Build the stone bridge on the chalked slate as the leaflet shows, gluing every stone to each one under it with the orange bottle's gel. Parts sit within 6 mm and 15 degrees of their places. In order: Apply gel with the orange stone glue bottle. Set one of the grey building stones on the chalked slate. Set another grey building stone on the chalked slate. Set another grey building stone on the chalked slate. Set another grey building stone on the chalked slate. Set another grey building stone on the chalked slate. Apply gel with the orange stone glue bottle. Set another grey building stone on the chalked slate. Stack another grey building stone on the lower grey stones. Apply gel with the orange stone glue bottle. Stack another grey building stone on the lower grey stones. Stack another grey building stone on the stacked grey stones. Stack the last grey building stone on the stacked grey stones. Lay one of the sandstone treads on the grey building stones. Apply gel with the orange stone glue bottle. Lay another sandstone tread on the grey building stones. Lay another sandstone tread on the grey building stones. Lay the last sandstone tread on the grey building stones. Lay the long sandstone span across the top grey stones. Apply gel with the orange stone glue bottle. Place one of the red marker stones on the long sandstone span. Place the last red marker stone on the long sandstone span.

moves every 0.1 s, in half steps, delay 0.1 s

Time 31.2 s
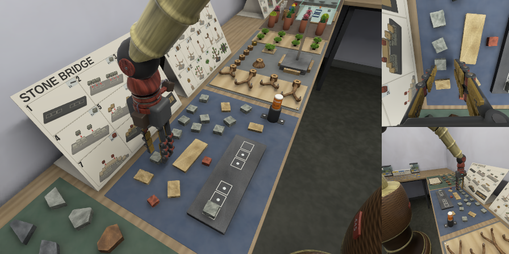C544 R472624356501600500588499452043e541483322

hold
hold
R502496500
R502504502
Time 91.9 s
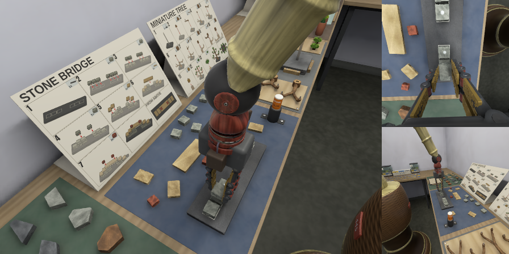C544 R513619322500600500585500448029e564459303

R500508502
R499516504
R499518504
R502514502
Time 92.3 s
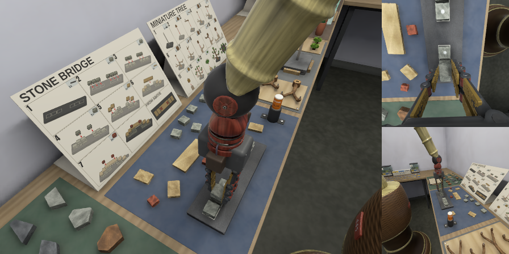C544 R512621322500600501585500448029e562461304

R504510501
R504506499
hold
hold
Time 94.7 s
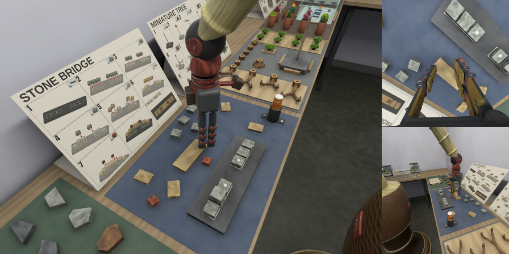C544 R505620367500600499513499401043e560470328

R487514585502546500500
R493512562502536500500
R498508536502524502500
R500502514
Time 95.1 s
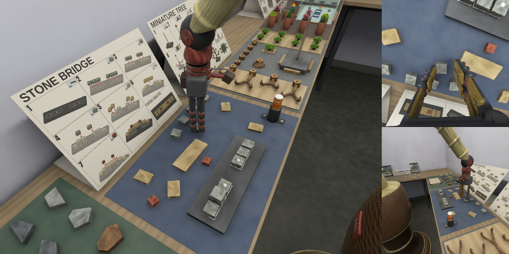C544 R502624386501600499478499403043e558479338

R500498502502502500500
hold
hold
hold
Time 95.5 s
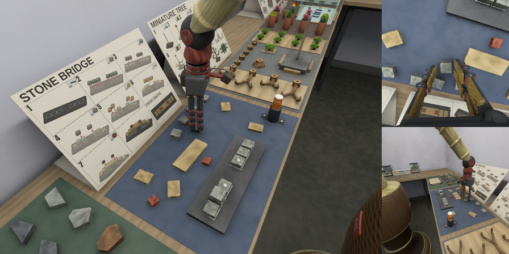C544 R502625387500600500475500403043e558479339

R502500498
R502512498
R503526496500502500500
R501528496
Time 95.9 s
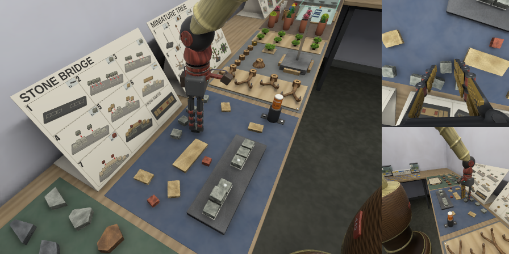C544 R502626387500600500475500403043e557480339

R500518498
hold
hold
R502496500
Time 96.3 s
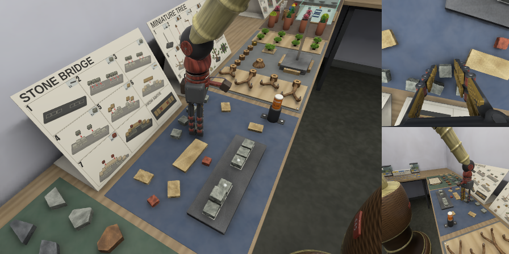C544 R502631387501600500474500403043e556483340

hold
hold
hold
R500496498500500502480
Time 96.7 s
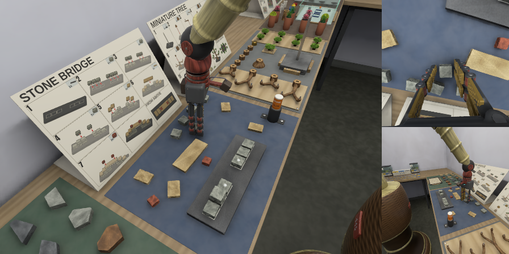C544 R502631387500600500474500403043e556483340

hold
R502496498
hold
hold
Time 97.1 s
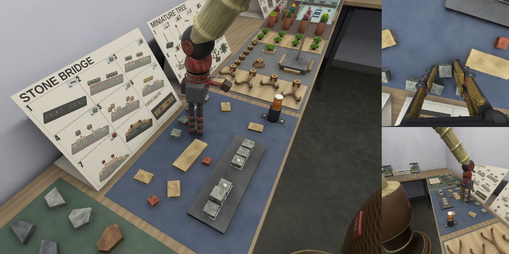C544 R502631387500600500474500403041e556483340

hold
hold
hold
hold
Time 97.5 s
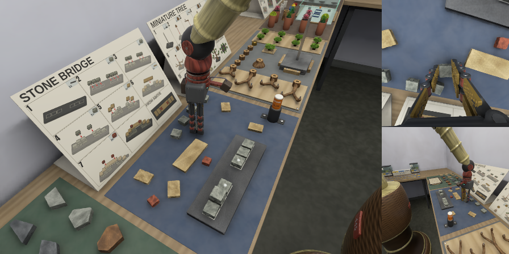C544 R502631387500600500474500403029e556483340

R502496498500500500493
R503486496500496500504
R503470494500488500500
R509458473502474500500
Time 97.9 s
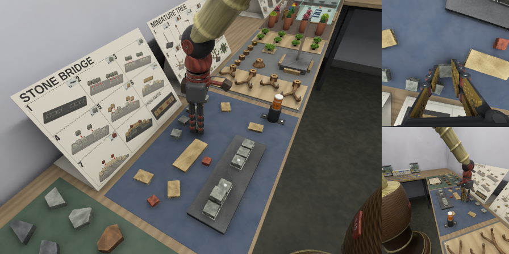C544 R502628386500600500478500402029e557481339

R519458436502456500500
R528464407500442498500
R532470398500438498500
R530476398498436498500
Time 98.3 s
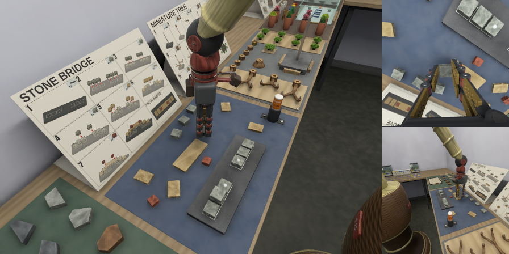C544 R506622373500600501510501400029e560473332

R530480398498436498500
R530480400498436500500
R530478400498436500500
R530480400498438500500
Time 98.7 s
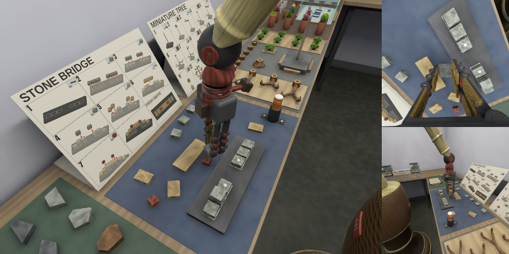C544 R513617349500600501558501419029e565461317

R529486402498440500500
R524496421500450500500
R518506446498464500500
R509508473498480500500
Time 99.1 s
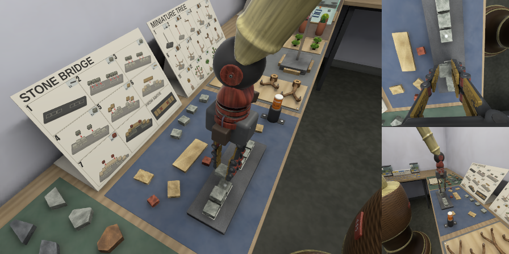C544 R517616333500600501582501443029e568457309

R506504491498492500500
hold
R504496501
hold
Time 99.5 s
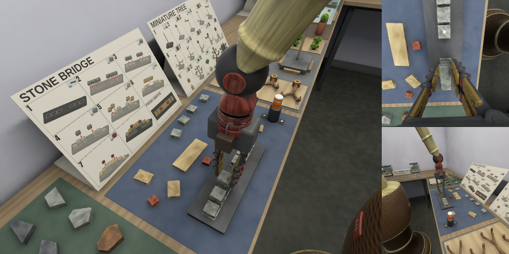C544 R518617331500600500585500448029e567458308

R502496500
R502500500
R502510500
R502520500
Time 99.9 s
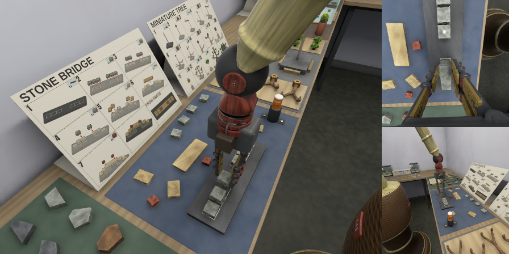C544 R518618331500600500585500448029e566458308

R502524500
R502520500
R504514499
R504508501
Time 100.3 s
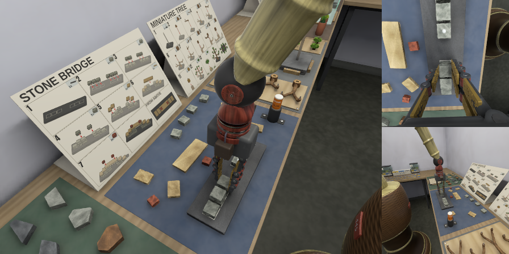C544 R518623331500600500585500448029e564461309

R502502500
hold
hold
R502498500
hold
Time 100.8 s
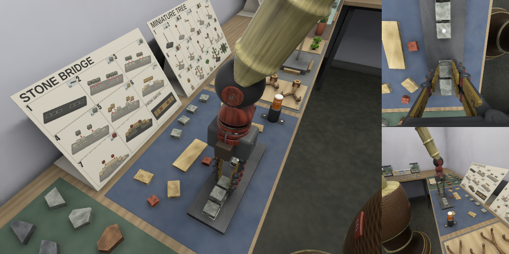C544 R518623331500600500585500448029e564462309

hold
hold
R502496500
hold
hold
hold
R502496500500500500514
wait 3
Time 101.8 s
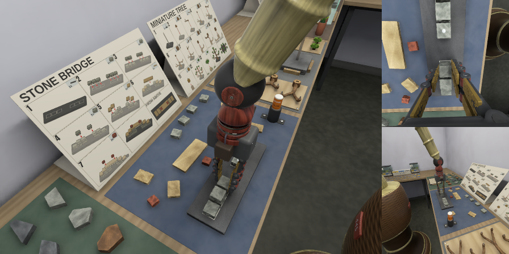C544 R518623330500600500585500448029e564462309

hold
hold
R504498501
hold
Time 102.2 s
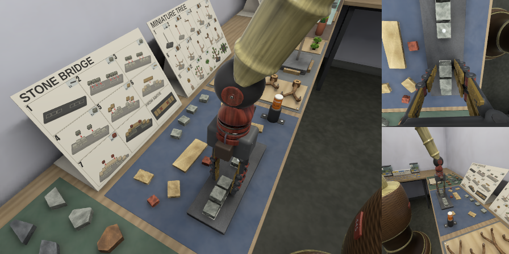C544 R517623330500600500585500448043e564462309

R504494501
R502480500
R499464506500506500500
R488452522500526500500
R474452544500546500500
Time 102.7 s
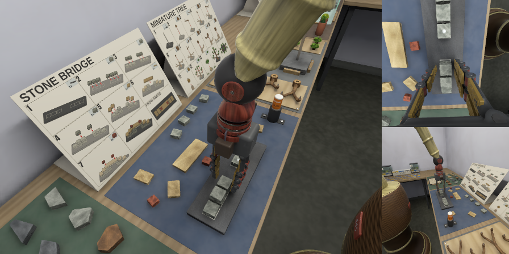C544 R517619331500600500583500445043e566458309

R458474568500558502500
R450500579500560500500
R447516584500560500500
R443516583500560500500
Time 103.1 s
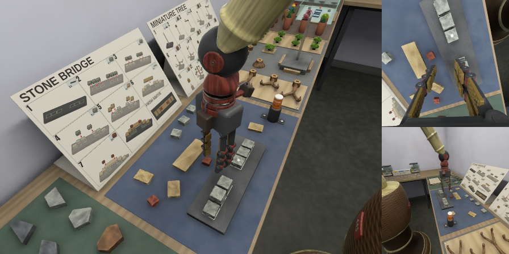C544 R509615343500600500559500419043e564461314

R447516584500560502500
R449514582502558502500
R449514582502558502500
R447514582502558502500
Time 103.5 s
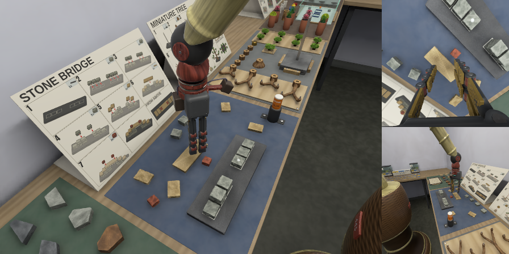C544 R497619361500600500519499402043e557470324

R449514581500556502500
R455514569500550500500
R469512549502538500500
R483510527502524502500
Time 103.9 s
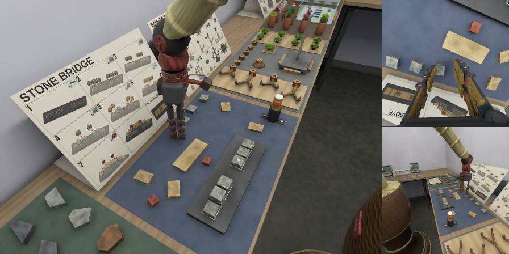C544 R486623379501600499476499403043e549484334

R494502509502510502500
R500496502
hold
hold
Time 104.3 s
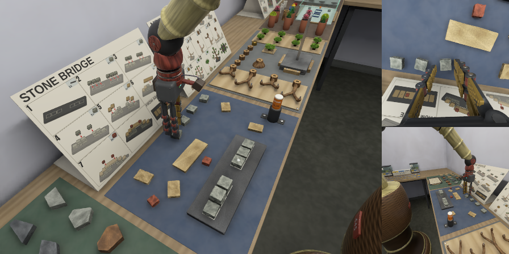C544 R484624381500600500469500405043e549485335

R504514499
R507530497500498500500
R507532495
R502518498
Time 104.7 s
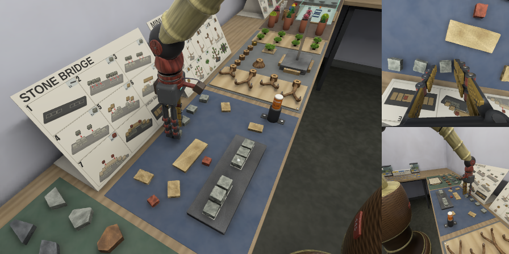C544 R485629381500600500469500405043e548488336

hold
hold
hold
R502498498
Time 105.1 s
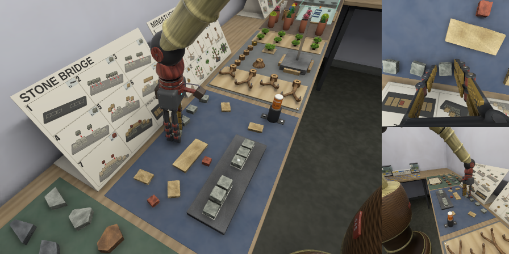C544 R485631381500600500470500405043e548488336

hold
hold
R502496500500500500480
hold
hold
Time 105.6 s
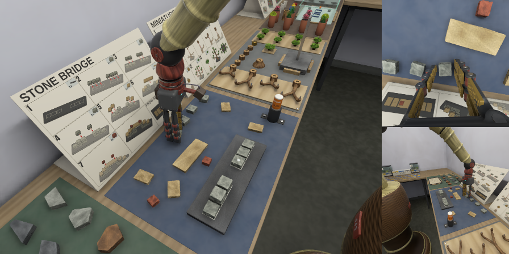C544 R485631380500600500470500405043e547488336

hold
hold
hold
hold
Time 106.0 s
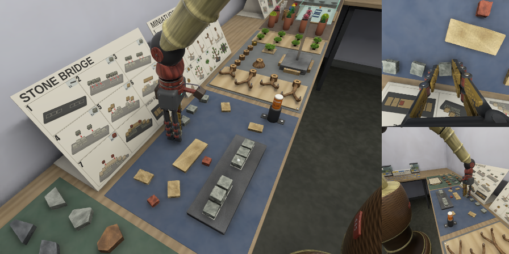C544 R485631381500600500470500405030e547488336

hold
R502496498500500502493
R502496498500500502504
R506486499500496500500
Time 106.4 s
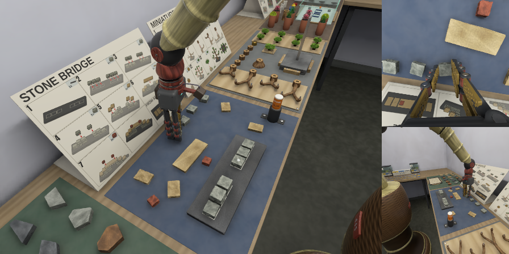C544 R484631380500600500470500405029e548488336

R509470495500488500500
R525456484502472500500
R551456464502452500500
R574466450500440498500
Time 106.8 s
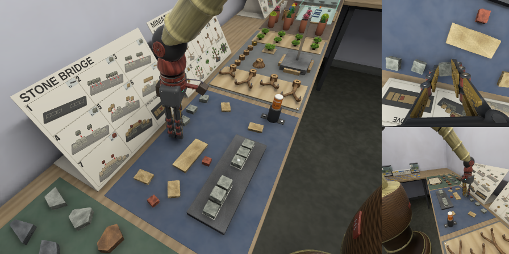C544 R487626379500600500479500402029e550483334

R581476445500436498500
R578482447500436498500
R579486445498436498500
R581486445498436498500
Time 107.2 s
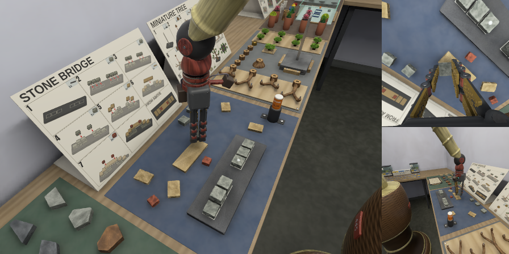C544 R502621368499600501524501403029e559471327

R581484445500436498500
R578482447500436498500
R578484447500438498500
R567488455498446498500
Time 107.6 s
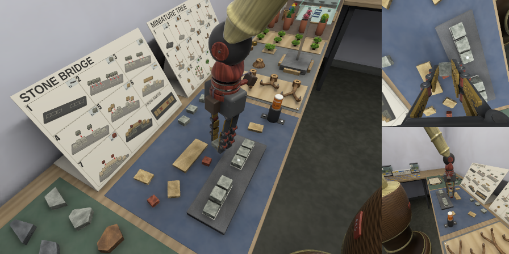C544 R518618356499600501565501424029e568462321

R548496468498460498500
R525500482498476500500
R511500494500490500500
hold
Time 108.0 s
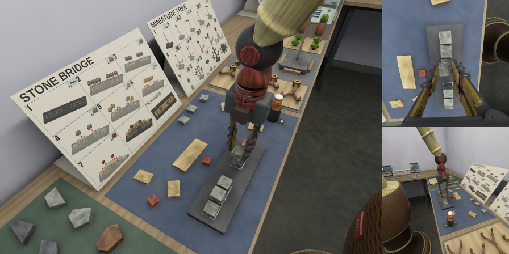C544 R529617349500600500585500448029e573458317

hold
hold
R504510499
R504522499
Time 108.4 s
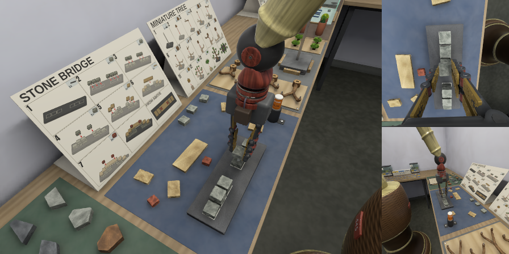C544 R529618349500600500585500448029e573458318

R504526499
R500520500
R502514500
R502508500
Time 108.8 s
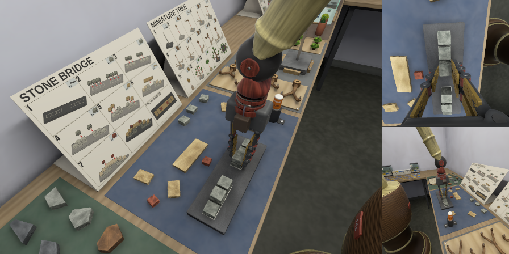C544 R529623349500600500585500448029e570461319

hold
hold
R502498500
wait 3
R502496500
hold
hold
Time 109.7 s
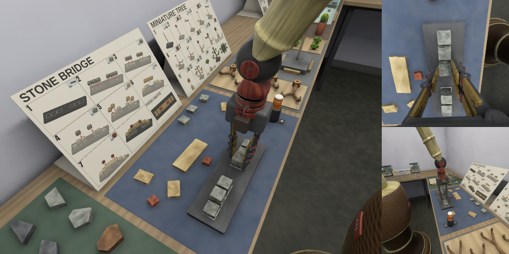C544 R529623349500600500585500448029e570461319

hold
R502496500500500500512
hold
hold
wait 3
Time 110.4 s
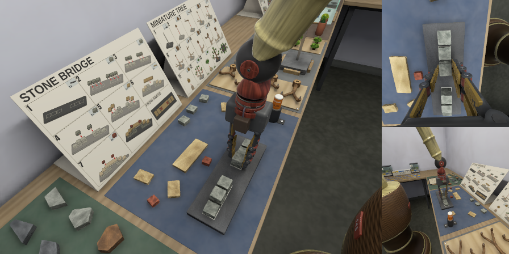C544 R529623349500600500585500448040e570461319

R504494501
R507482505
R515466517
R533456542
